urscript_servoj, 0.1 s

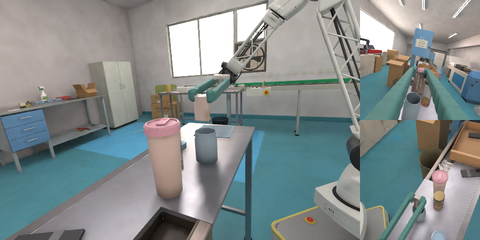R joints 52 14 123 79 93 37, 705 -180 260, 67 73 -10, 74 -67 9, 37. Torso joints 148. Camera 964 439 348, -25 -93 -25, -96 28 -9
servoj([0.9155, 0.2503, 2.1390, 1.3779, 1.6167, 0.6515])
rq_move(205)
set_torso([0.148])

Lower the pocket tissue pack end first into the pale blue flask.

servoj([0.9237, 0.2520, 2.1866, 1.4034, 1.6089, 0.6761])
rq_move(206)
